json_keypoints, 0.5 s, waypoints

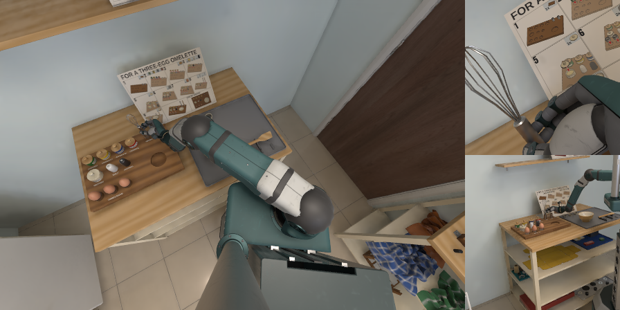R 416 678 961, -13 95 -29, 99 14 0, 10, tips 15 33 124, 21 58 125, 5 59 125. Base. Camera -3 178 1727, 39 4 -92, 10 -100 0
{"arm": {"points": [431.8, 564.5, 996.0, 401.1, 676.1, 960.9, 431.1, 680.2, 960.8], "thumb": [15.5, 33.0, 123.7], "index": [21.4, 58.0, 125.1], "middle": [4.8, 58.5, 125.3]}, "base": [0.0, 0.0, 0.000]}

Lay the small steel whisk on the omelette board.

{"arm": {"points": [432.0, 564.0, 996.0, 398.9, 675.2, 960.6, 433.9, 680.0, 960.4], "thumb": [15.9, 29.4, 124.2], "index": [21.5, 61.3, 125.5], "middle": [4.9, 61.6, 125.5]}}
